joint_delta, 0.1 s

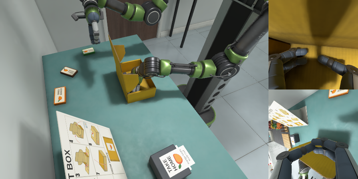R joints 5 34 85 77 -95 112, 674 -86 286, 16 58 -80, -1 -81 -58, 0, tips 0 -4 129, 12 4 130, -12 6 130. L joints -21 5 92 29 -67 91, 565 15 4, 45 6 -89, -9 -99 -11, 24, tips 0 19 125, 12 -23 131, -12 -21 127. Torso joints 614. Base. Camera 771 521 714, -27 -56 -78, -91 41 2

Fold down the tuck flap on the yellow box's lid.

R464425611473519506500t500501500i500499499m500500500 L501500484502510493506t500504504i500500500m500498504 B500500500
